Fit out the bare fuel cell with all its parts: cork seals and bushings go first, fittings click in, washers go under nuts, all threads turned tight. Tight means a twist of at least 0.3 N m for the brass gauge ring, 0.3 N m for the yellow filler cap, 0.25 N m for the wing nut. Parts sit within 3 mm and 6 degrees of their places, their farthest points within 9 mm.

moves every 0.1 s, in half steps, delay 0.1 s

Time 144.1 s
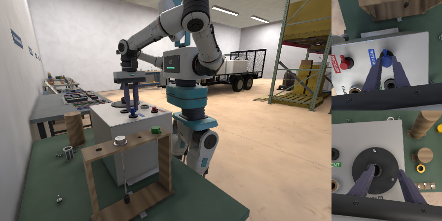C517 R432535492471593477457509590062e437476582 L461551420500600500419500441025e523463382

L500518500
L500510500
hold
hold
L500514500
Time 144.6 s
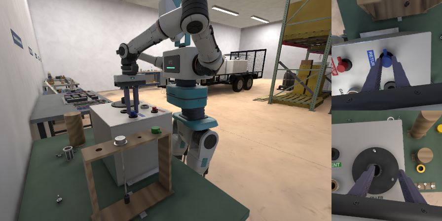C517 R432535492471593477457509590062e437476582 L461553420500600500419500441025e523464382

L500524500
L500534500
L500542502
hold
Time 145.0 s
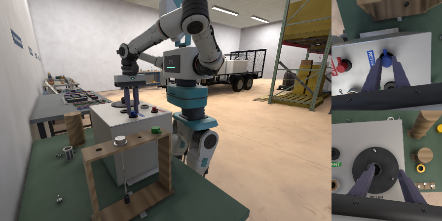C517 R433535492471593476457509590062e437476581 L462553420499600500419499441025e522465382

L500544500
L500544500502500500500
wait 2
L500532502
L500522502
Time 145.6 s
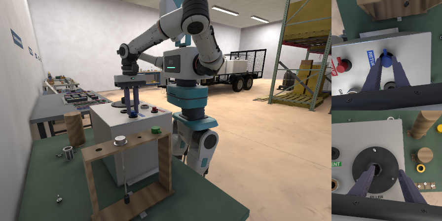C517 R433535492471593476457509590062e437476582 L462553420499600500419499441025e523465382

L500510502
L500500502
L498498502
hold
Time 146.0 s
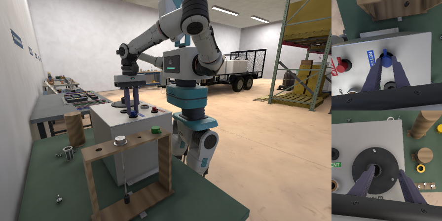C517 R432535492471593477457509590062e437476582 L462553420499600500419500441025e523465382

hold
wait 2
L498500502500500500515
hold
hold
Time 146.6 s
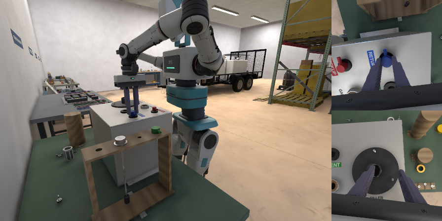C517 R432535492471593477457509590062e437476582 L462553420500600500419500441025e523465382

hold
L500502500
hold
hold
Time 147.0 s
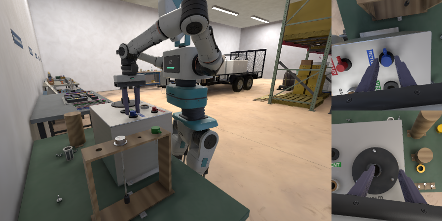C517 R432535492471593477457509590062e437476582 L461554420500600500419500441040e523465382

hold
hold
L500486500
L502468498e511482505
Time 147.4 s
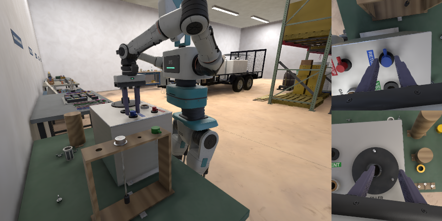C517 R432535492471593477457509590062e437476582 L461553420500600500419500441040e523464382

L507452491
L514446480500500500509
L531458456
L549478434
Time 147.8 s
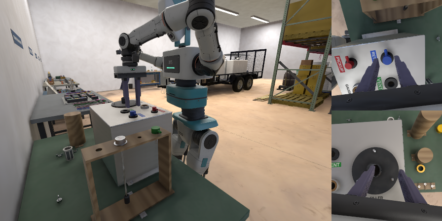C517 R432535492471593476457509590062e437476582 L465542415499600500419499441040e531462380

L558496423
L560510421
L558520423e574550464
L556522423
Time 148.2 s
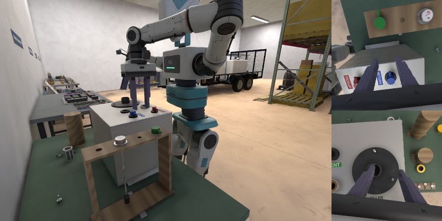C517 R432535492471593476457509590062e437476582 L478544399499600501419499441049e548470371

L554524428
L549522436e561554483
L537516452e543546489
L525512467e526522497
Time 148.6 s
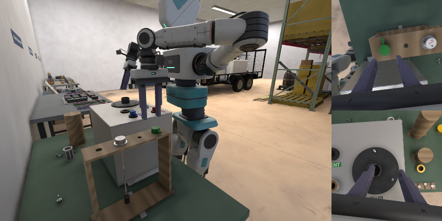C517 R432535492471593476457509590062e437476582 L488548385499600501419500441049e562481368

L510506485e510510499
Le500502500
hold
hold
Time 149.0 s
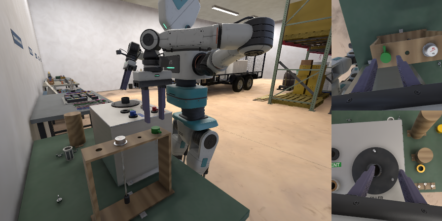C517 R432535492471593477457509590062e437476582 L490549383499600500419500441049e564482367

L502514500
L502530502500500498500
L502536504
L500534504
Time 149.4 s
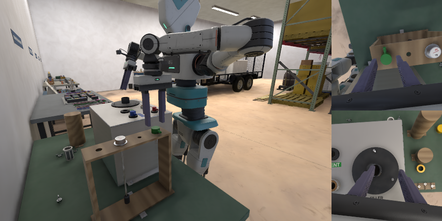C517 R432535492471593477457509590062e437476582 L490554383501600500419501441049e563483367

L500532502
L502526500
L502516500
hold
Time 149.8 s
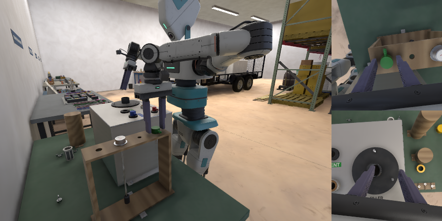C517 R432535492471593477457509590062e437476582 L490559383500600500419500441049e563485367

hold
L500498500500500500460
L500498500500500500460
L500500500500500500460
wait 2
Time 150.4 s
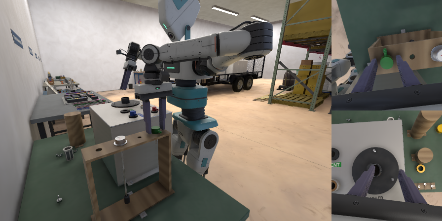C517 R432535492471593477457509590062e437476582 L490559383500600500419500441032e563485367

L500500500500500500468
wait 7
L500484500
L500466500
L500454500
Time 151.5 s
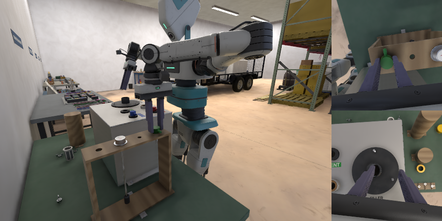C517 R432535492471593477457509590062e437476582 L490557383500600500419500441031e563484367

L500448500
L500446500
L498446502
L496444504
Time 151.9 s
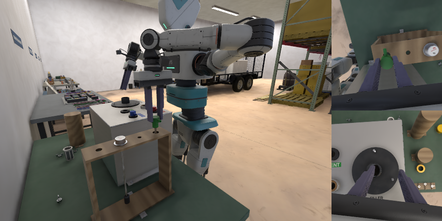C517 R432535492471593477457509590062e437476582 L490546383500600500419500441031e563482368

L491444511
L475444533
L458446555
L446458572e430442522
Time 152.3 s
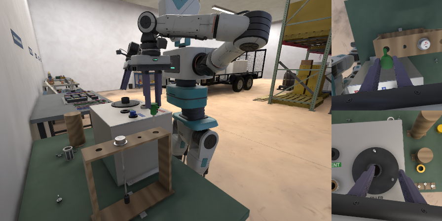C517 R432535492471593477457509590062e437476582 L486533388500600500419500441031e556475369

L439472581
L435484586
L435492588
L435500588e420468539
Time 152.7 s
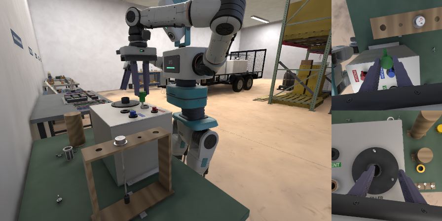C517 R432535492471593477457509590062e437476581 L473528406501600499419501441031e538464376

L433506586e420472545
L435516584e419484547
L435524582e421494549
L440534577e427502548
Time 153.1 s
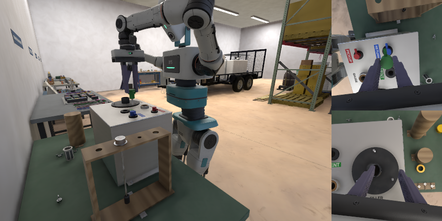C517 R432535492471593477457509590062e437476581 L459530425501600500419501441031e519460387

L445538568e435508545
L457532551
L473524531
L487512513
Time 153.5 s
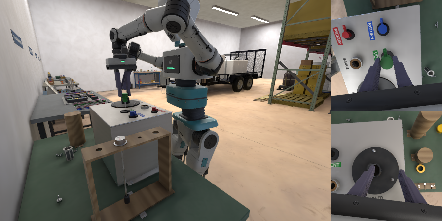C517 R432535492471593477457509590062e437476581 L448537438501600500419501441031e507462395

L496504502
L500500500
hold
hold
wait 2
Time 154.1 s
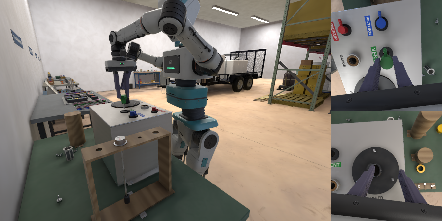C517 R432535492471593477457509590062e437476582 L447538439500600500419500441031e507462395

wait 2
L502506500
L502514500
L502518500
L502516500
L502512500
